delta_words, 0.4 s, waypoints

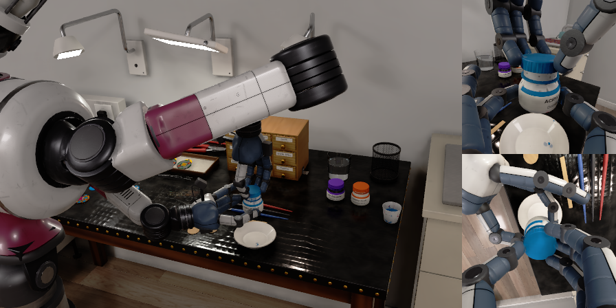R 9 593 970, 0 100 0, 53 0 85, 37, tips 0 -26 144, 23 15 146, 0 28 146, -23 15 146. L 5 646 970, 98 0 20, 20 0 -98, 42, tips 0 30 144, 23 -78 145, 0 -29 146, -23 -78 145. Camera 757, -3 46 89, 100 7 0

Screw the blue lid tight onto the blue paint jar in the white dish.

R down 4 close 14t500529488i500483493m500480494r500484493 L right 0 close 15t500468486i500500500m500547475r500500500
